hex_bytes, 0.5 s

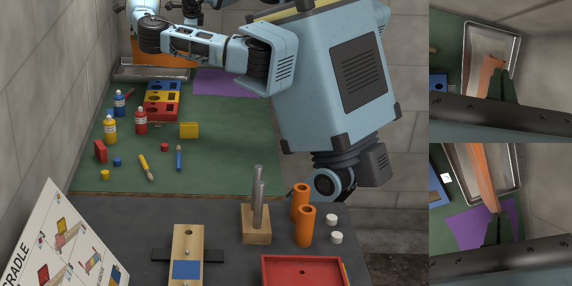R -68 723 2015, -4 92 40, 1 -40 92, 2. L -270 723 2019, -18 89 41, 5 -41 91, 2. Base. Camera 898, 2 50 86, 100 -3 0

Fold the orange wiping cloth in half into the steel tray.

952AA996D6A28327EAFFF929A7098F6978B57DDFFF800800800
